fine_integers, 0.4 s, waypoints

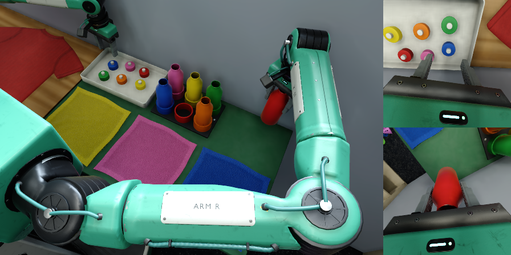R 605 -444 232, 1 1 -100, 25 97 1, 55. L 564 206 106, 0 0 -100, 1 100 0, 60. Base. Camera 76 -476 841, 44 26 -86, 56 -83 4
60541,-44400,23178,3974,31098,116,5550,56388,20580,10618,106,31411,-32,6008,0,0,0

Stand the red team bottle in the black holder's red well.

57908,-37644,26941,6283,30813,186,5145,56379,20583,10608,101,31401,-38,6008,21,6,5
